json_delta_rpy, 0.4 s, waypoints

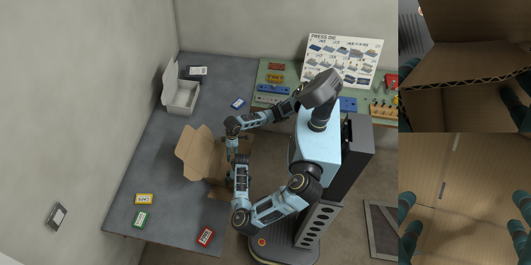R 391 -114 73, 1 0 -100, -29 96 0, 100, tips 18 -58 131, 19 58 132, -19 58 131, -19 -58 131. L 328 39 13, 4 0 -100, 100 -5 4, 85, tips 19 50 131, 19 -50 131, -19 -51 131, -19 50 130. Base. Camera 250 813 1462, 19 -58 -79, -97 -24 -6

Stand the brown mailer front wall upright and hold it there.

{"right": {"position": {"x": 9.0, "y": -55.2, "z": 28.6}, "rotation": {"roll": -0.1, "pitch": 0.4, "yaw": 29.9}, "index": {"index_x": 0.0, "index_y": 0.3, "index_z": 0.0}, "middle": {"middle_x": 0.0, "middle_y": 0.2, "middle_z": 0.0}, "ring": {"ring_x": 0.0, "ring_y": -0.1, "ring_z": 0.0}}, "left": {"position": {"x": 0.7, "y": 0.0, "z": -9.1}, "rotation": {"roll": 0.3, "pitch": 2.1, "yaw": -0.1}, "grip": 0.75, "thumb": {"thumb_x": -0.8, "thumb_y": -0.1, "thumb_z": 0.3}, "index": {"index_x": 0.0, "index_y": 1.0, "index_z": 1.0}, "middle": {"middle_x": 0.0, "middle_y": 0.3, "middle_z": -0.5}, "ring": {"ring_x": 0.0, "ring_y": 2.9, "ring_z": 1.2}}, "base": {"forward": 0.1, "left": 0.1, "turn_left": 0.0}}
